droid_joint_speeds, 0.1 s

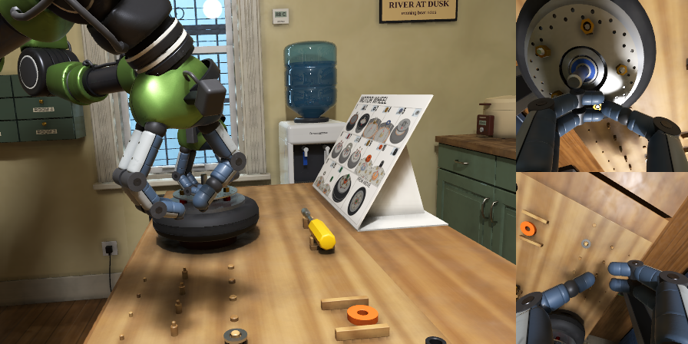R joints 33 -3 107 36 -86 119, 445 -382 169, 0 0 -100, -85 -52 0, 16, tips 0 -17 130, 12 16 131, -12 16 131. L joints -38 1 93 -8 -54 -167, 449 -56 105, 0 0 -100, 88 -47 0, 0, tips 0 7 128, 12 -6 129, -12 -4 129. Torso joints 837. Base. Camera 486 -800 284, 7 98 -18, 100 -8 -4

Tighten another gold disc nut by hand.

[0.00, 0.00, 0.00, 0.00, 0.00, 0.00, 0.87, 0.000, 0.000, 0.000, 0.000, 0.000, 0.000, 0.000, 0.000, 0.000, -0.29, 0.16, -0.19, -1.32, -0.70, 2.29, 0.94, 0.000, 0.016, 0.004, 0.000, -0.014, 0.002, 0.000, -0.015, 0.002, 0.000, 0.000, 0.000, 0.00]
